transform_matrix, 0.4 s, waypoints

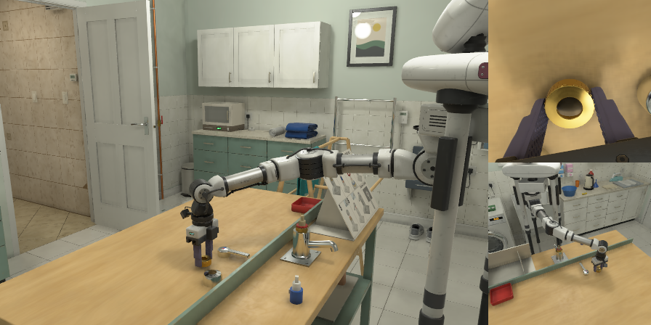R 665 520 843, 0 -1 -100, 44 -90 1, 47. Base. Camera -361 1059 1407, 81 -55 -21, -56 -83 0
matrix: 0.896 0.444 -0.002 0.665 0.444 -0.896 -0.010 0.520 -0.007 0.008 -1.000 0.843; gripper: 0.047
base: 0.000 0.000 0.000

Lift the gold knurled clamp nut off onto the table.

matrix: 0.895 0.445 -0.001 0.665 0.445 -0.895 -0.008 0.520 -0.004 0.007 -1.000 0.834; gripper: 0.037
